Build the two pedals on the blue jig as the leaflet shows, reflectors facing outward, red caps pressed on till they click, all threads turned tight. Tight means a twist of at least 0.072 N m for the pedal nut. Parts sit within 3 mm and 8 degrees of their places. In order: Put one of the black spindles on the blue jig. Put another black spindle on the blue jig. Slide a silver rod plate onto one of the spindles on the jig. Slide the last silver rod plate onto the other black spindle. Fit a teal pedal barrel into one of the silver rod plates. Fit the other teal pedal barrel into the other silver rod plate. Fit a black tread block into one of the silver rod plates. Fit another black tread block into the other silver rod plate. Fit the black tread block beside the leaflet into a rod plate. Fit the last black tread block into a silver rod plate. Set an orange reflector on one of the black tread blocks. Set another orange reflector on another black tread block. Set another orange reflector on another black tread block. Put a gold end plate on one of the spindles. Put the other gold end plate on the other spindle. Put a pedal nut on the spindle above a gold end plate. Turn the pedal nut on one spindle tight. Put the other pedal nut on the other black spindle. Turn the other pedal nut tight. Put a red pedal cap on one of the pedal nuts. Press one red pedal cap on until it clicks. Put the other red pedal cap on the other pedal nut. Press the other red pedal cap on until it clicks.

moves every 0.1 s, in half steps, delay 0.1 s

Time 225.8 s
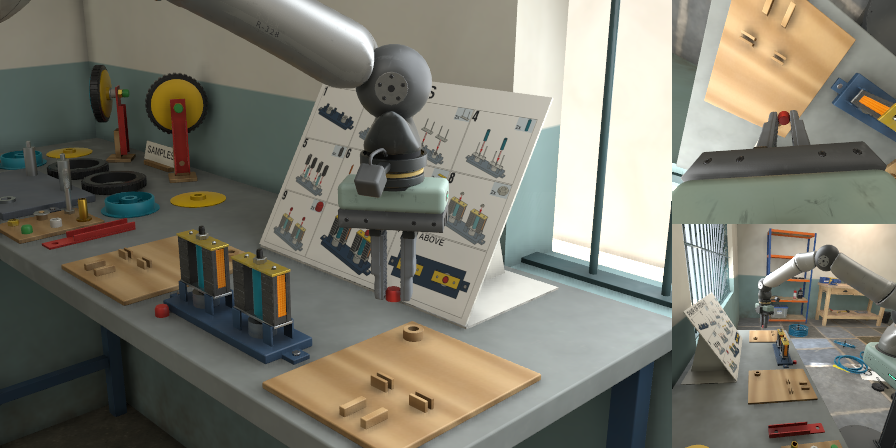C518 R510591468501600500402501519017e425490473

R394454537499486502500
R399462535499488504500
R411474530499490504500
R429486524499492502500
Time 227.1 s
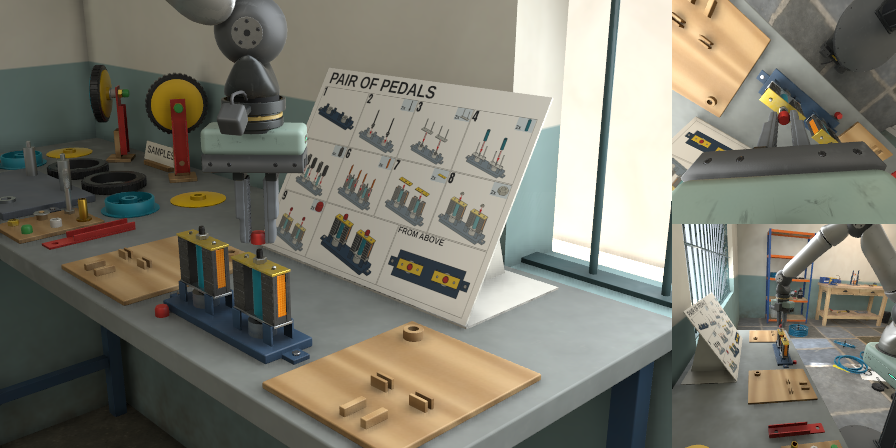C518 R478582479499600500400499506017e405470477

R500510500
R500510500
R500508500
R500508500
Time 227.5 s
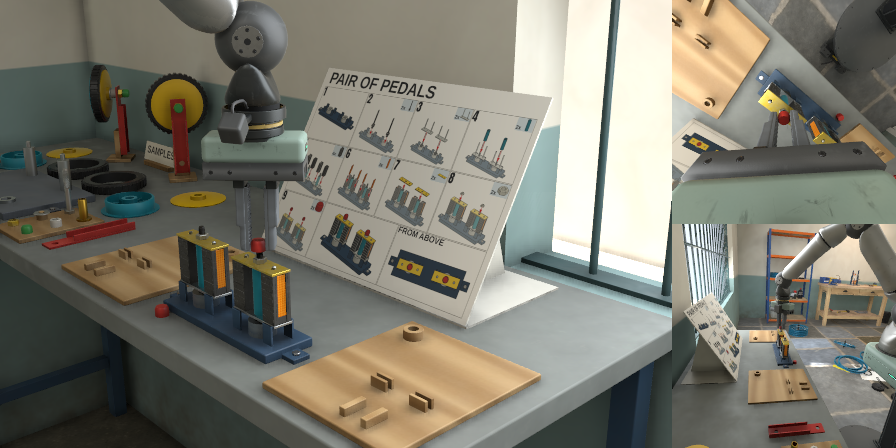C518 R478584479499600500400499506017e406471477

R500510500
R500510500
hold
R500500500
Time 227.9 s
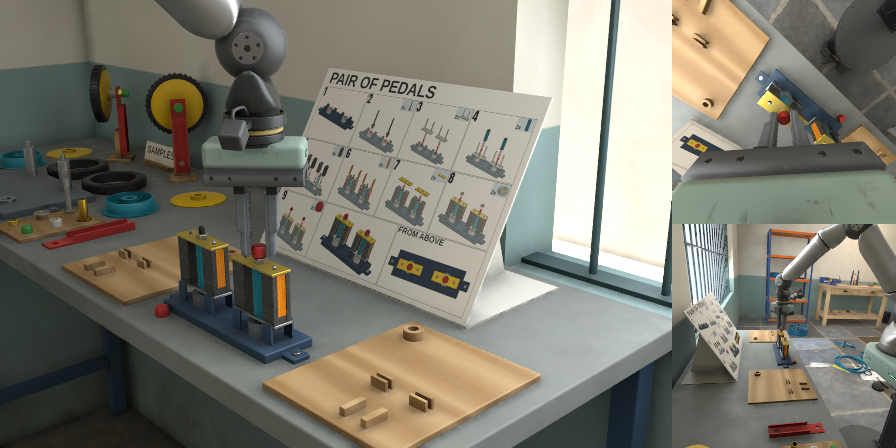C518 R478585479500600500400500506017e406471478

hold
hold
hold
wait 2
R500500500500500500510
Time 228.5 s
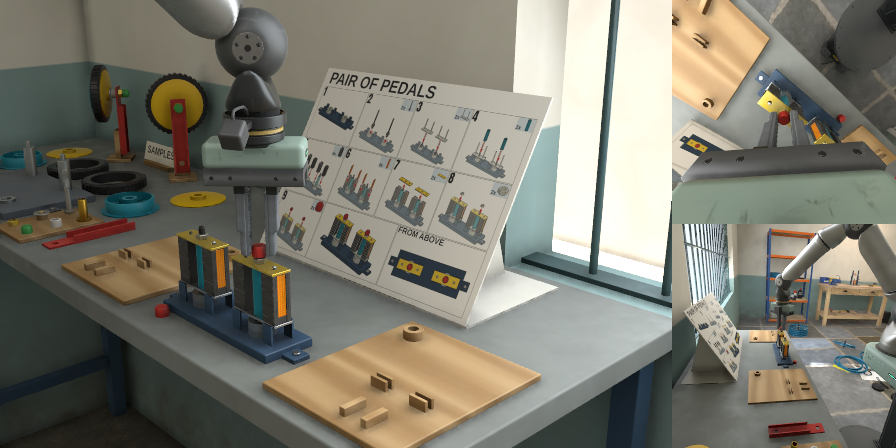C518 R478585479499600500400499506017e406471478

R500500500502500501507
hold
R500490500501500498500
R500476500
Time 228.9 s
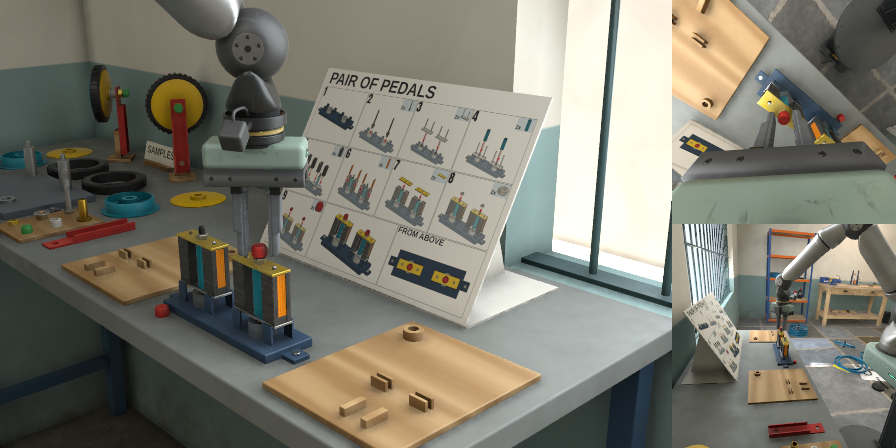C518 R478584479500600501400500506024e406471477

R500478500
hold
hold
hold
R500500500500500500476
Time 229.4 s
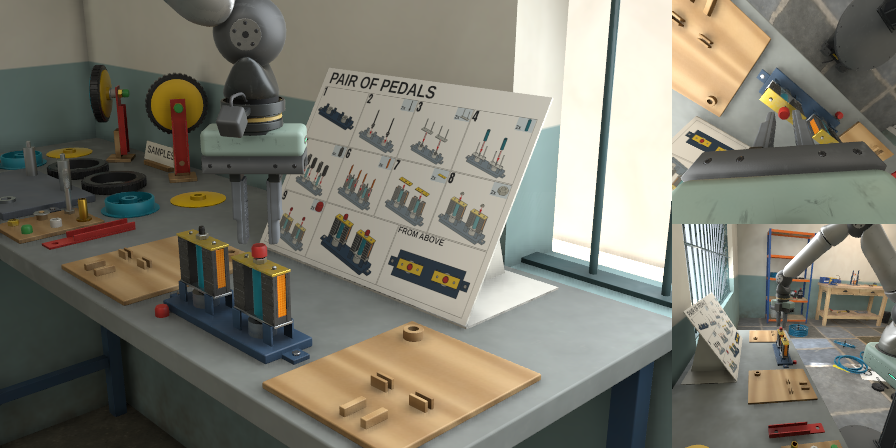C518 R478582479500600501400500506024e405470477

hold
hold
hold
R500502500
R500506500
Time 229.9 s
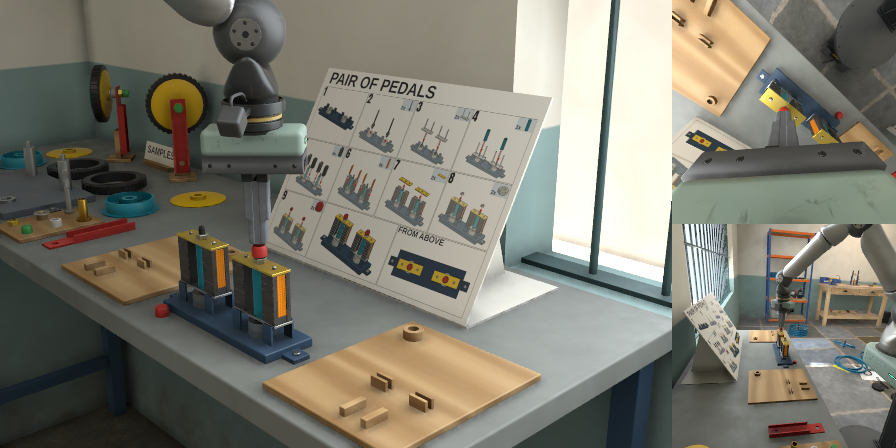C518 R478582479500600500400500506000e405470477

R500510500
R500510500
R498514499
R498518499
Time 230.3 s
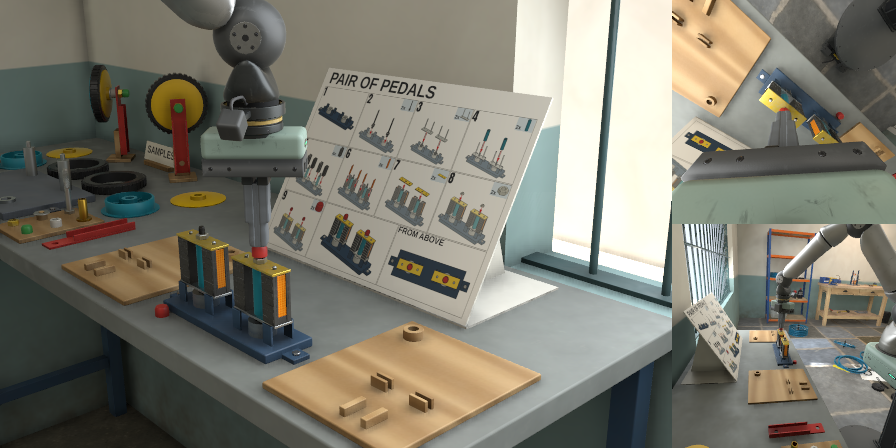C518 R478583479500600501400500506000e405470477

R500522500
R500526500
R498530499
R496534501
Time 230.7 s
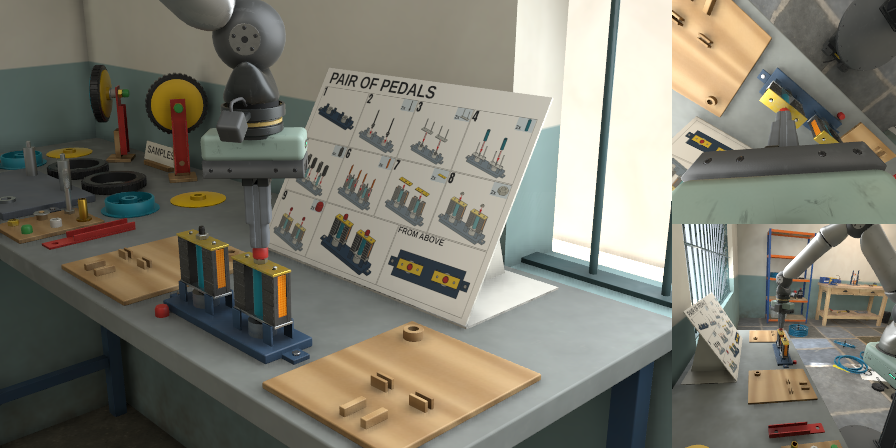C518 R478583479501600501400501506000e405470477

R496540501
R502502501500500500500
hold
hold
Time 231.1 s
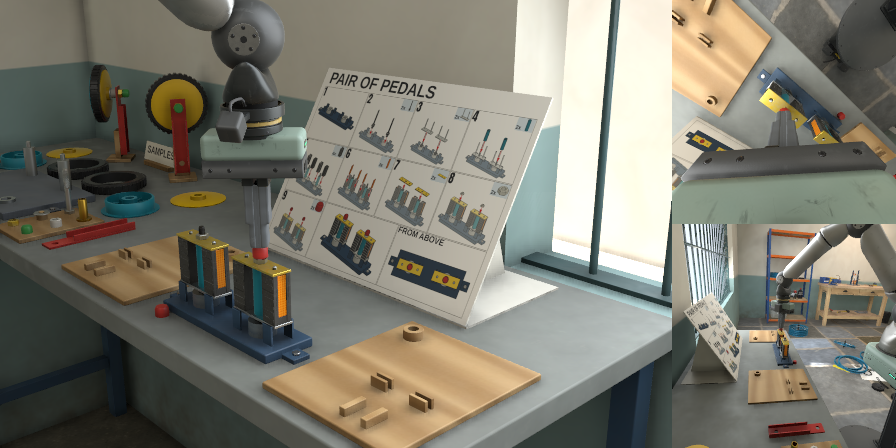C518 R479583479501600501400501506000e405470477

hold
hold
hold
hold
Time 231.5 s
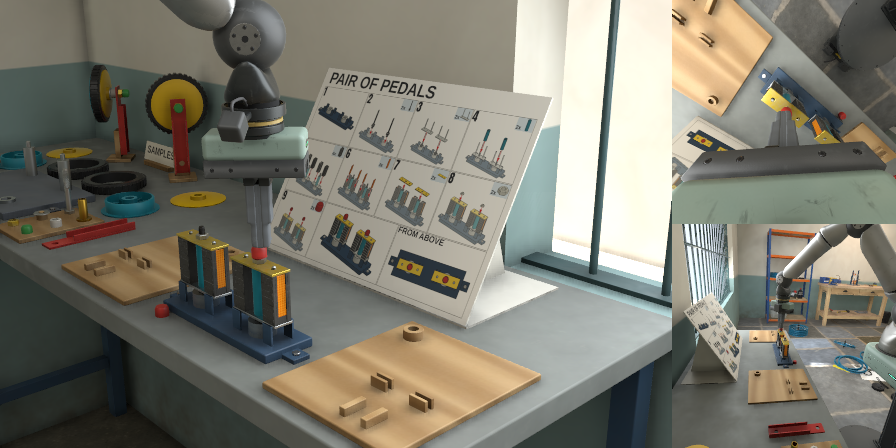C518 R478583479501600501400501506000e405470477

hold
hold
hold
hold
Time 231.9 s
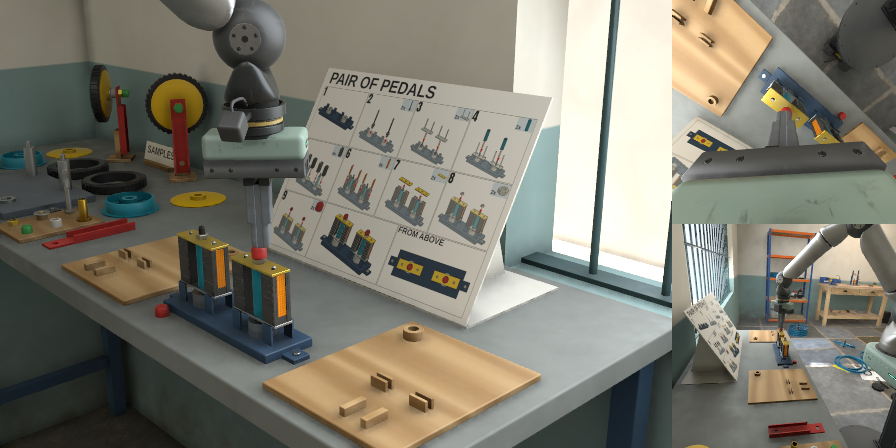C518 R478583479501600501400501506000e405470477

hold
hold
hold
R492484504499488502534
R480464508497470501500
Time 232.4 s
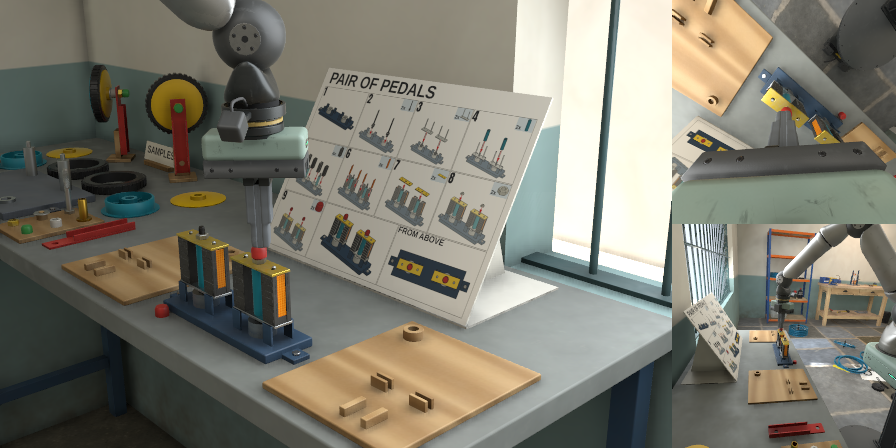C518 R478582479501600501400501502000e404469477

R457454522496444499500
R437456534494418498500
R429468538493406496500
R431484537493402496500
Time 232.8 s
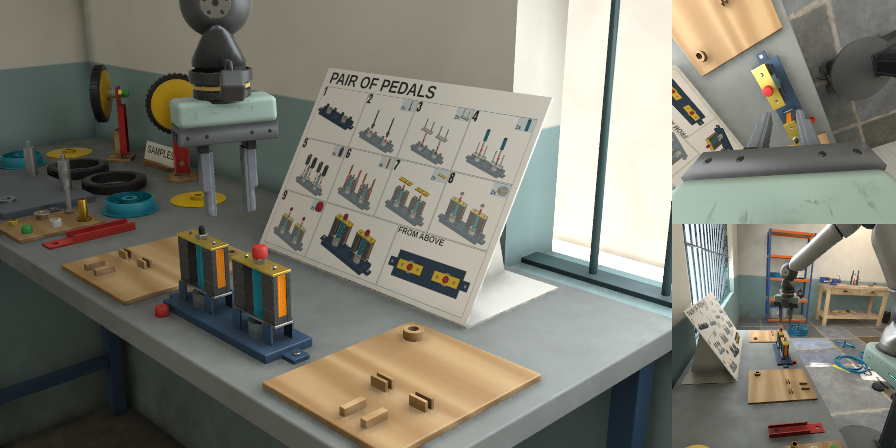C518 R465573486504600498415502448034e391461473

R433502537495402496500
R438518537495402496500
R443534532496400494500
R452550531497400495500
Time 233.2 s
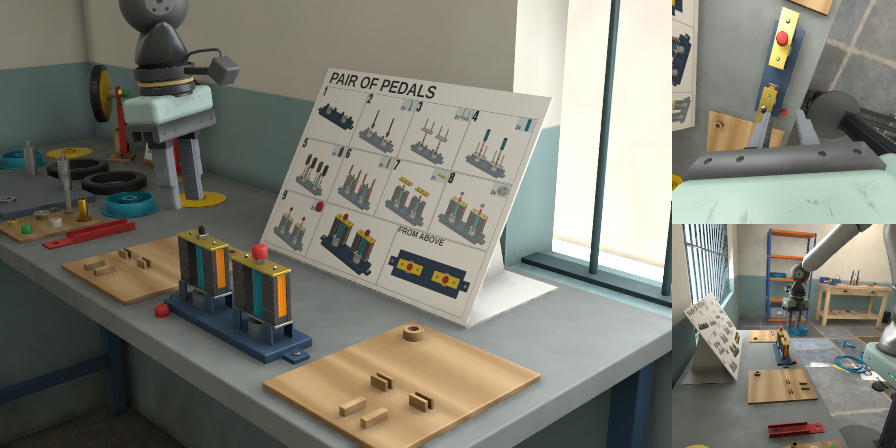C518 R451576493509600498476501403034e384457471

R462566526500402494500
R472576521500404494500
R483578513501414496500
R491572510501430496500
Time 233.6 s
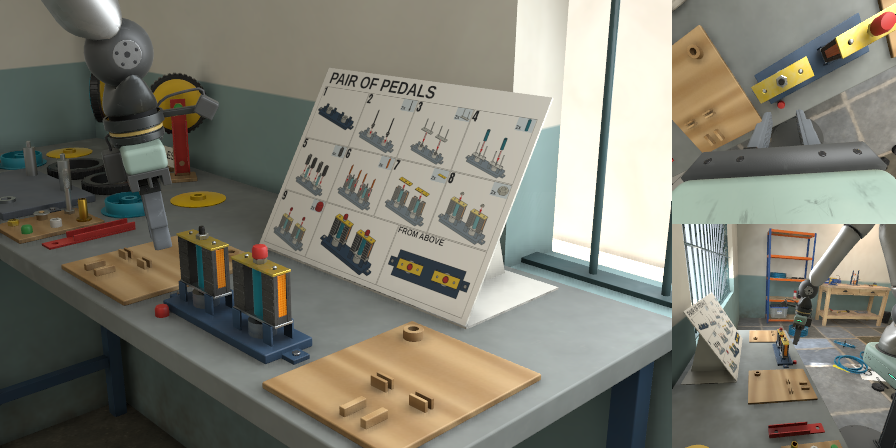C518 R445592498512599506546500411034e392460470

R494556504501452496500
R497536503501472498500
R500516500500488500500
R500504500500496500500
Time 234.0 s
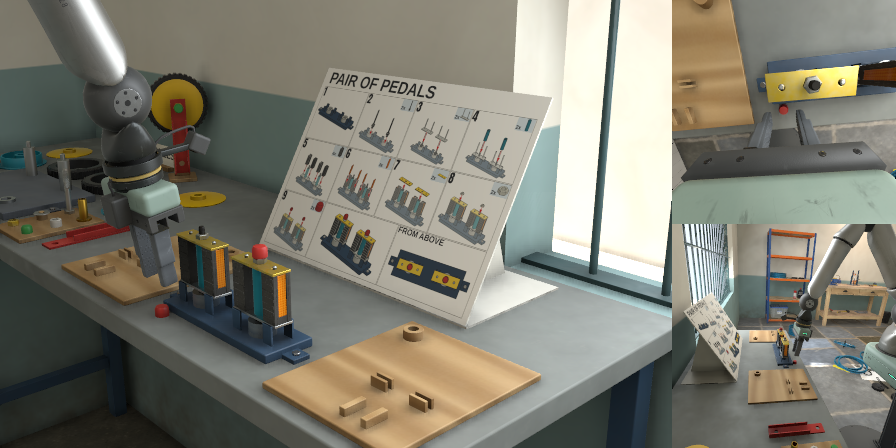C518 R444601499511599510567500426034e400464469

R500500500
hold
R501502498
R501514498
R498530499
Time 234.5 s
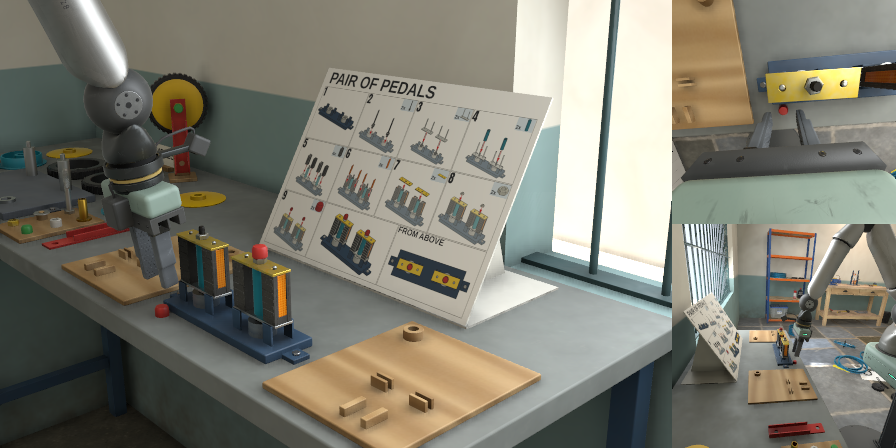C518 R444602499511599510567500426034e401465469

R498542499
R498544499
R500534500
R500522500
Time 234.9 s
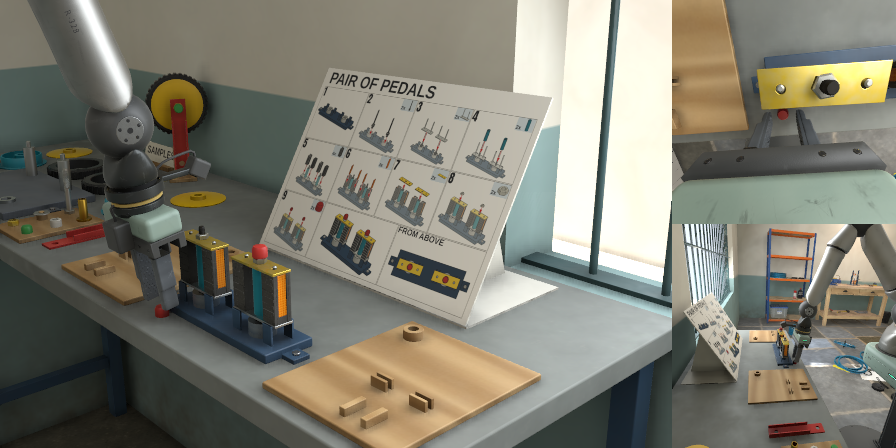C518 R444611498511599510567500426034e407470473

R500512500
hold
hold
R500500500500500500466
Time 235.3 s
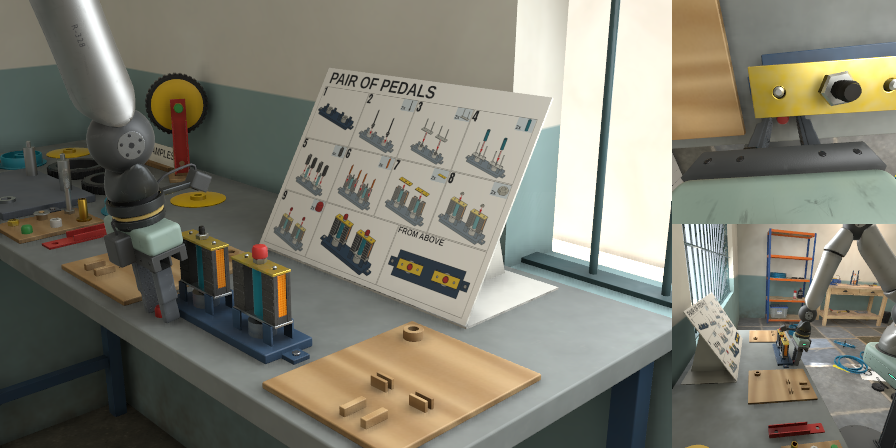C518 R444613499511599510567500426034e408471473

hold
hold
hold
R500488500
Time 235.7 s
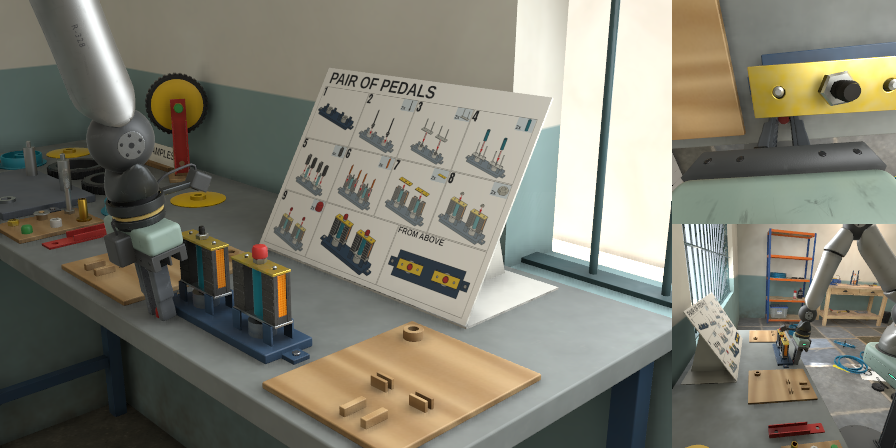C518 R444613499511599510567500426017e408471473

R500466500
R502434501
R506404502
R515390500
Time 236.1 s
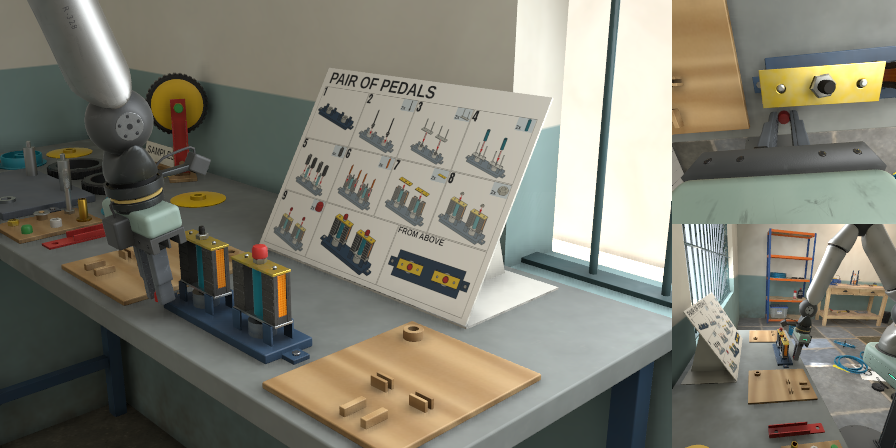C518 R444602499511599510567500426017e398463468

R527392502
R540414506e469480473
R552450508
R552484508
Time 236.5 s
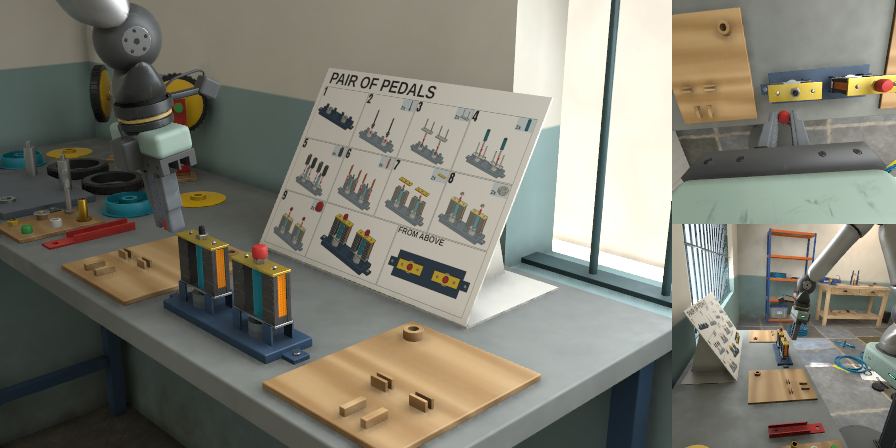C518 R451581500511599510567500426017e390458462

R536508507
R520516504
hold
hold
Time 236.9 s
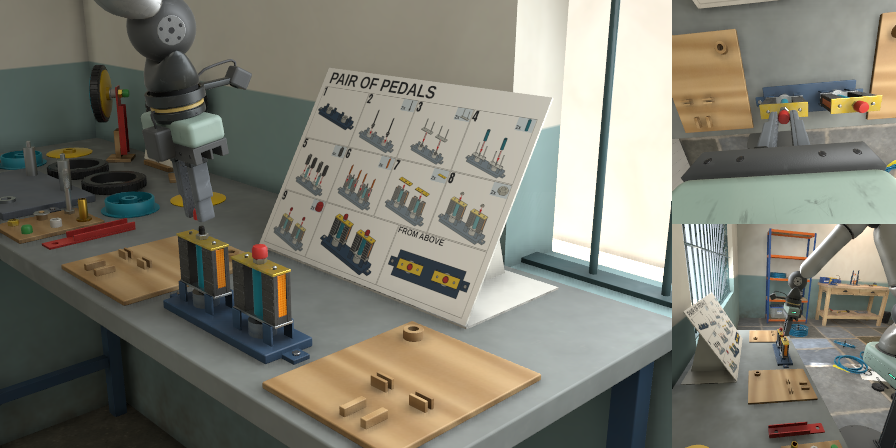C518 R458582501511599510567500426017e395461463

hold
hold
R500502500
R498506499
R498510499
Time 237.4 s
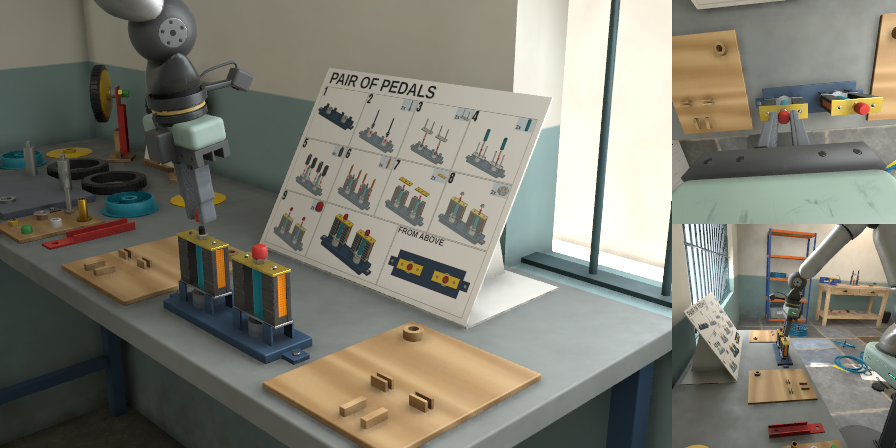C518 R458582501511599510567500426017e395461463

R500510500
R500508500
R500508500
R500510500
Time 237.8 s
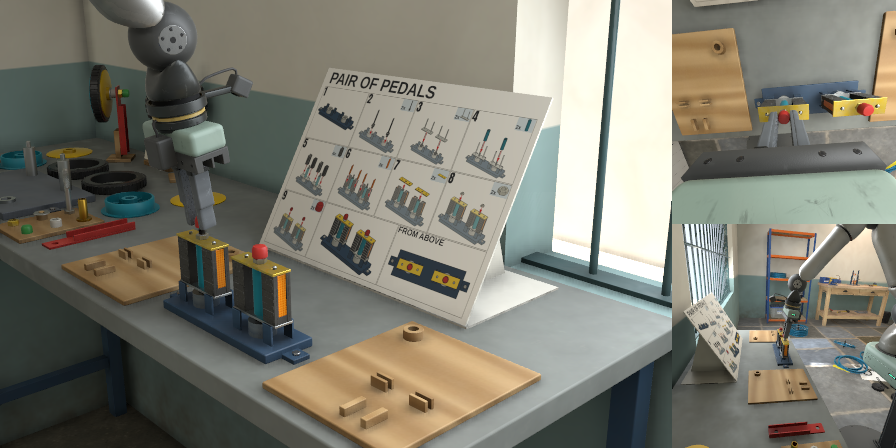C518 R458584501511599510567500426017e396461464

R500512500
R500508500
R500500500
hold
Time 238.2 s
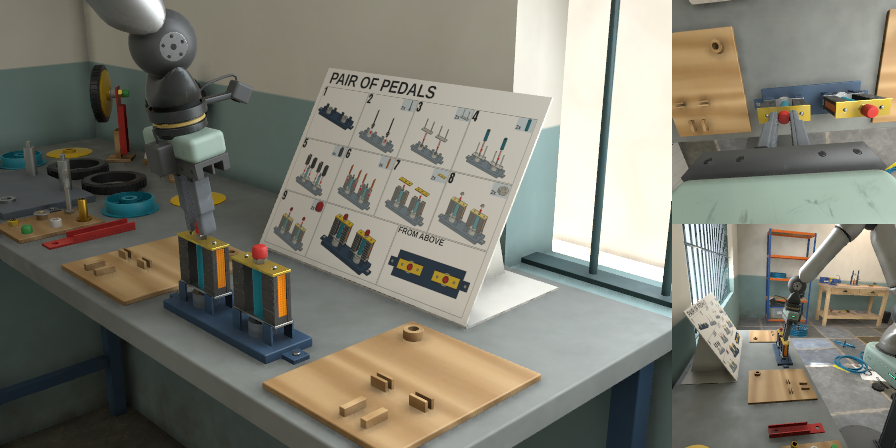C518 R458585501511599510567500426017e397462464

hold
hold
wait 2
R500500500500500500510
R501500498500500500509
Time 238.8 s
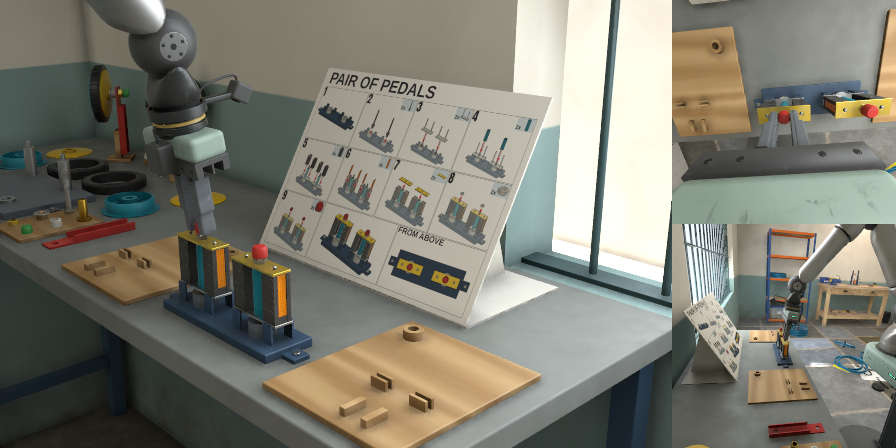C518 R458585501511599510567500426027e397462464

hold
R500492500499500502500
R500480500496500505500
R500474500491500510500
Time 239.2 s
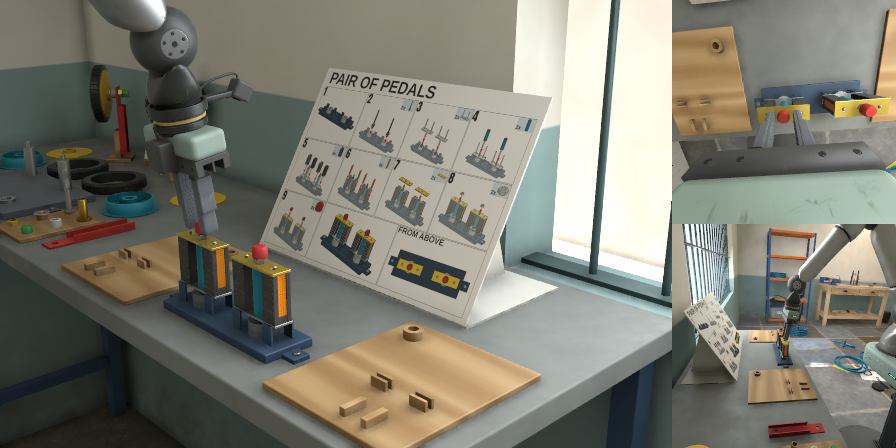C518 R458583501509599509567500426026e396461464

R500476500488500513500
R502490501490500512500
R500506500493500508500
R500510500496500505500
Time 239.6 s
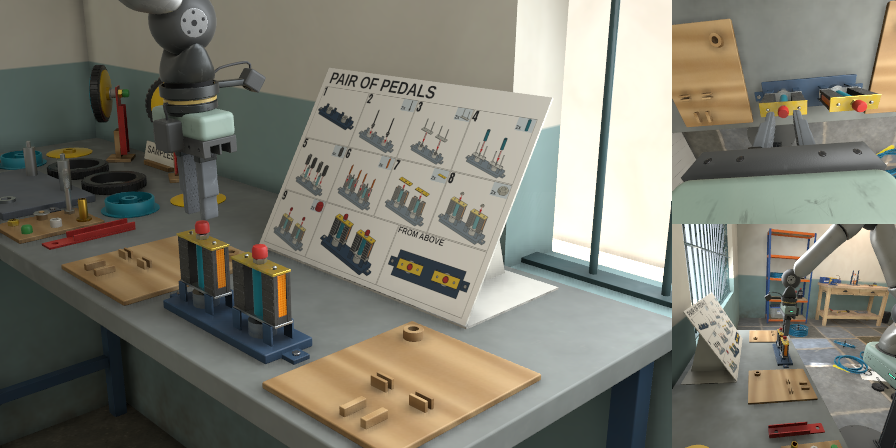C518 R458581501501600501567500426026e398463466

hold
hold
R499500502500500500474
hold
